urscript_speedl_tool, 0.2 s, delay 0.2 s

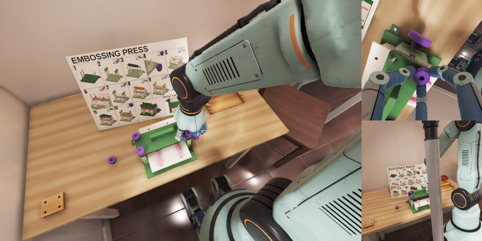R 27 511 248, 0 100 0, 35 0 -94, 25, tips 0 -20 147, 17 11 147, -18 10 147. Base. Head -22 60. Camera 642, 0 87 50, 100 0 0

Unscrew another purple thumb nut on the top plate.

speedl(in_tool([0.002, 0.000, -0.015, 0.00, -0.01, 2.06]), a=5)
rq_move(187)
set_thumb([0.000, -0.006, 0.002])
set_index([0.000, 0.000, 0.000])
set_middle([-0.005, 0.004, 0.002])
set_base([0.000, 0.000, 0.00])
set_head([0.00, 0.00])
